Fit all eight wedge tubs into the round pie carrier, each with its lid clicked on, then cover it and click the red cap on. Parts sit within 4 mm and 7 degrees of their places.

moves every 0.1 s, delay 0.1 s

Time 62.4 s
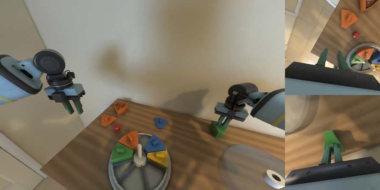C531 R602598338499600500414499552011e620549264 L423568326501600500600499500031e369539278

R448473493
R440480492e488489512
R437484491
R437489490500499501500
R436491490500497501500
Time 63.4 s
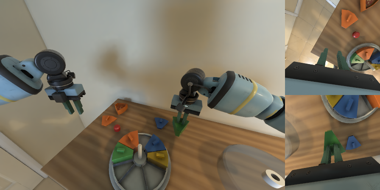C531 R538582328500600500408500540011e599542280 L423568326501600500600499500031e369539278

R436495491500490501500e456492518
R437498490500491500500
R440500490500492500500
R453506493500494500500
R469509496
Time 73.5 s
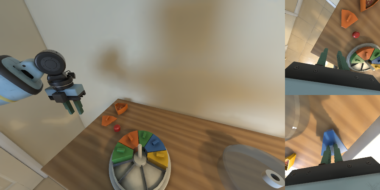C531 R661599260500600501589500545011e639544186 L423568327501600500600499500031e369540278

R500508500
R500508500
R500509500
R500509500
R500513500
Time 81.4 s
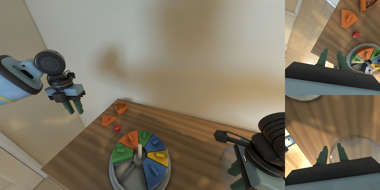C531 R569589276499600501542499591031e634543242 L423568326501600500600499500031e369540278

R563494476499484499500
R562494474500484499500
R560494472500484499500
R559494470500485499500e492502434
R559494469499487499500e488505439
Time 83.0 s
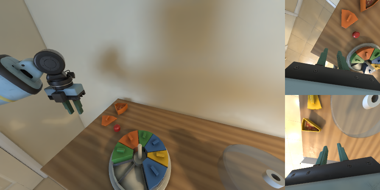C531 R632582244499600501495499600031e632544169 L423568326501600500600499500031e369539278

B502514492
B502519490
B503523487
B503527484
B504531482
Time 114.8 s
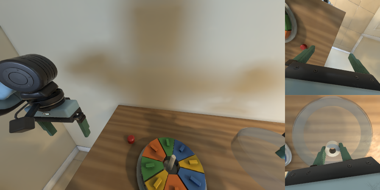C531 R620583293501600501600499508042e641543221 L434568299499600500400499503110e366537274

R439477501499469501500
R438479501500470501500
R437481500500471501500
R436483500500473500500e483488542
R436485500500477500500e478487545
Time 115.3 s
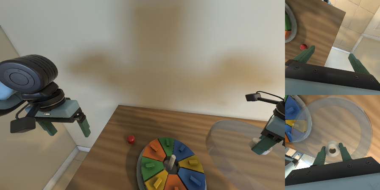C531 R587571293500600501580499560042e636539238 L434568300499600500400499503110e366537274

R435486500500484501500e474483544
R435488500500491501500e470475541
R436490500e464475541
R436492500e459480541
R436495500e456485539
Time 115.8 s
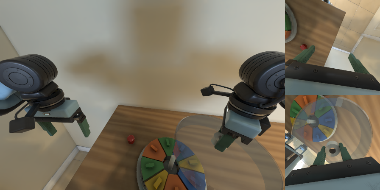C531 R552564292500600501562499578042e620528261 L434568299499600500400499503110e366537274

R439498500e453487535
R452505500e462493526
R467508501
R484506500
hold
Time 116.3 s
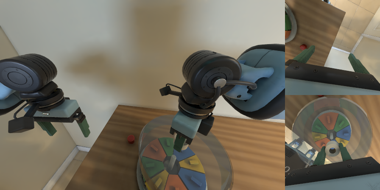C531 R525564291500600501562499578042e599523277 L434568299499600500400499503110e366537274

hold
hold
R502511501
R504523501
R504532500
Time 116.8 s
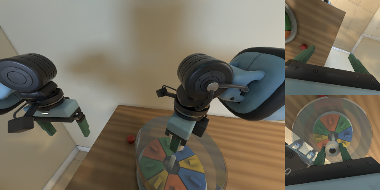C531 R523567292500600501562499578042e598524278 L434567299499600500400499503110e366537274

R503534500500499500500
R501529499
R500519499
R500514500
R500515500
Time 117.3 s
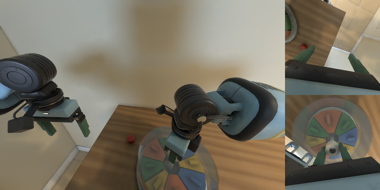C531 R525582292500600501562499579042e600533279 L434567299499600500400499503110e366537274

R500519500
R500521500
R500519499
R500515499e500505500
R500507500
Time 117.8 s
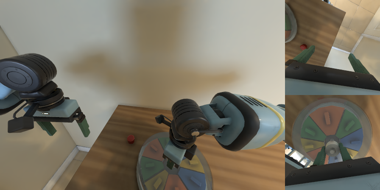C531 R525593292500600501562499579042e600539279 L434567299499600500400499503110e366537274

R500502500
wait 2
R500501500
R500499500
hold
R500500500500500500525
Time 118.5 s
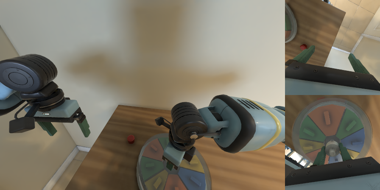C531 R525595292500600501562499579042e600539280 L434568299499600500400499503110e366537274

hold
hold
hold
hold
hold
R500487500500500500496
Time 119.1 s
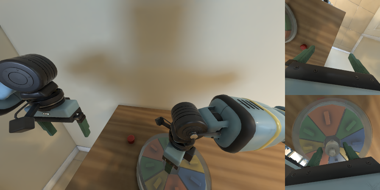C531 R525595292500600501562499579066e600539280 L434568299499600500400499503110e366537274

R500474501
R497470503500501500500
R492473506500504500500
R478481516500510500500
R464491527500517500500
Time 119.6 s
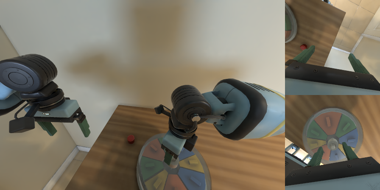C531 R522582294500600501565499576062e598533280 L434568299499600500400499503110e366537274

R454500533500524500500
R452508535500527500500e446497518
R453517535501524500500
R455524534501518500500
R457532531501510500500
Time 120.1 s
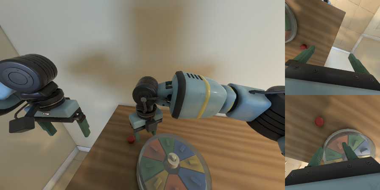C531 R497585311501600500591499542062e573532289 L434568299499600500400499503110e366537274

R461535529
R470528523
R479518516
R489510508
hold
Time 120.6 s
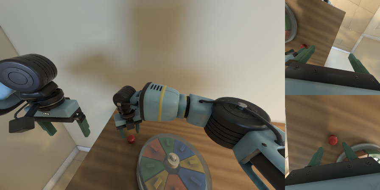C531 R480599323501600500593499537062e550540291 L434568299499600500400499503110e366537274

hold
hold
R501510503
R503519504
R502524502 L500500500
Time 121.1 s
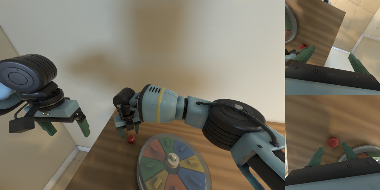C531 R480602324500600501593499537062e549542291 L434568299499600500400499503110e366537274

R501522501
R500517500
R500511500
R500506500
hold
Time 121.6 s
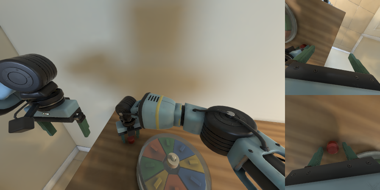C531 R481611325500600501593499537062e549547291 L434568299499600500400499503110e366537274

hold
R500500500500500500460
R500500500500500500460
R500500500500500500460
R500500500500500500460
R500500500500500500490
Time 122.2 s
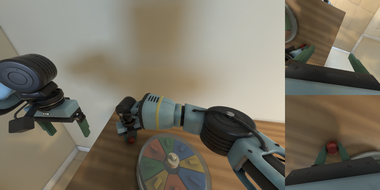C531 R481611325500600501593499537037e549548291 L434568299499600500400499503110e366537274

R500500500500500500490
R500500500500500500490
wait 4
R500487500
R502473499
R508459494
R515452488
R525453481
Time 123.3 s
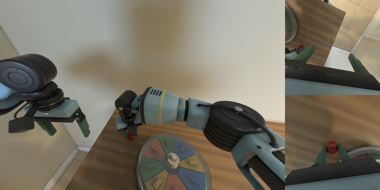C531 R482601324500600501593499537037e552542291 L434568299499600500400499503110e366537274

R534459475499497500500
R541468470499491500500
R545476466499484500500
R547484464499480499500
R548489463499478499500
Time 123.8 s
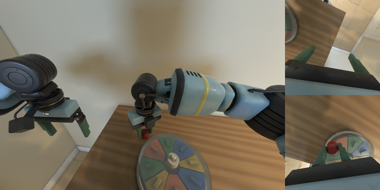C531 R501581310500600502587499549037e575531288 L434568299500600500400500503110e366537274

R547493463499478500500e550499480
R546497465499480500500e548500477
R537499471499486500500
R526500479499492499500
R513500490
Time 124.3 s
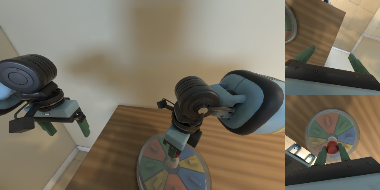C531 R525577292499600502565499576037e601530278 L434568299499600500400499503110e366537274

R504500497499499500500
hold
hold
R492503505
R486507509
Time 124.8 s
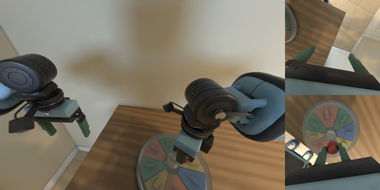C531 R529577289500600501562499578037e604531276 L434568299499600500400499503110e366537274

R488511508
R494513504
R499512501
R500509499
R500509500
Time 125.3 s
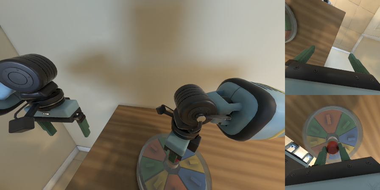C531 R524582292500600501562499578037e600533279 L434568299499600500400499503110e366537274

R500510500
R500510499
R500509500
R501509500
R501512499
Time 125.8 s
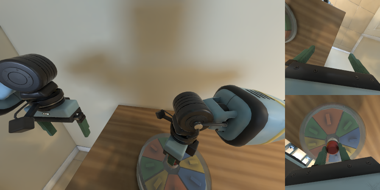C531 R524587292500600501562499578037e600536279 L434568299499600500400499503110e366537274

R501515499
R501517499
R501517499
R501515499
R501514499499499499500
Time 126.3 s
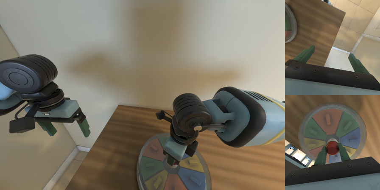C531 R524588293499600502563499578037e600537280 L434568299499600500400499503110e366537274

hold
hold
R501515499
R501516499
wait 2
R501513499
R501509499
R501505499
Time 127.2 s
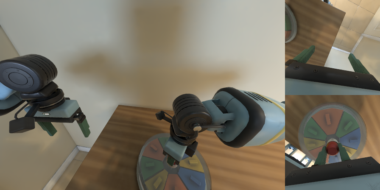C531 R524588292499600502562499578036e600537280 L434568299499600500400499503110e366537274

R501501499
R501500499
R501499499
hold
hold
R501500499499500499526
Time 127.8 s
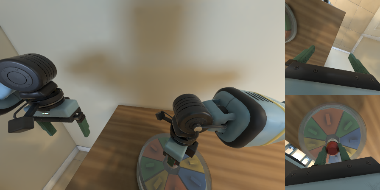C531 R524588292499600502562499578036e600537279 L434567299499600500400499503110e366537274

hold
hold
hold
hold
R500501500
hold
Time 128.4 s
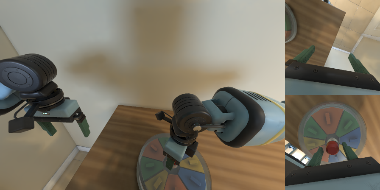C531 R525588292500600501562499578062e600537280 L434568299499600500400499503110e366537274

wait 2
R500489500500500500540e499491499
R501478500500500500540e502485497
R505476496500500500540e507485494
R513480491500500500530
R527481482
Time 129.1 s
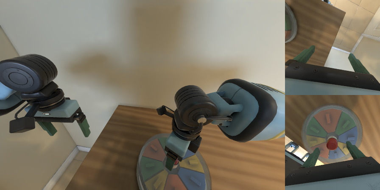C531 R526581291500600501562499578094e601532278 L434568300499600500400499503110e366537274

R539482474
R544482471
R543482472
R535486477499500500500
R524492484
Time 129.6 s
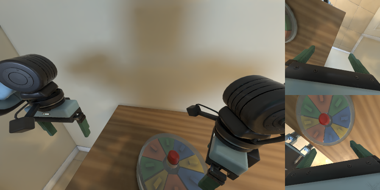C531 R545571279500600502562499578110e619530263 L434568299500600500400500503110e366537274

R512497492
R504499497
hold
hold
hold
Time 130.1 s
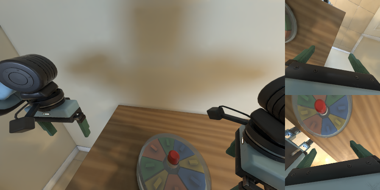C531 R552569274500600501562499578110e625530256 L434568299499600500400499503110e366537274

hold
hold
hold
hold
hold
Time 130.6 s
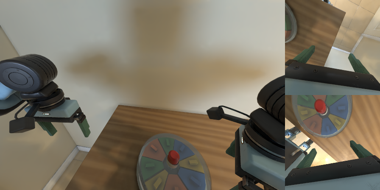C531 R552569274500600501562499578110e625530256 L434568299499600500400499503110e366537274

done
